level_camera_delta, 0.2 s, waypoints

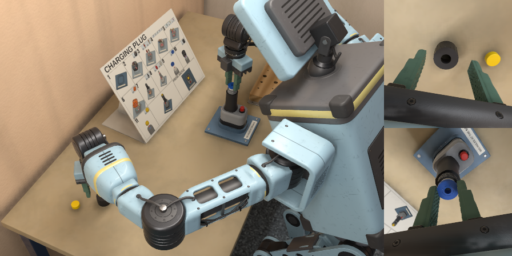R 133 898 1086, 0 100 0, 61 0 -79, 27. L -265 1030 754, -1 100 1, -99 0 -14, 62. Base. Camera 1091, 0 71 70, 100 0 0

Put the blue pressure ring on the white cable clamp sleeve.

R500500500500500500513 L500512506 B500500500
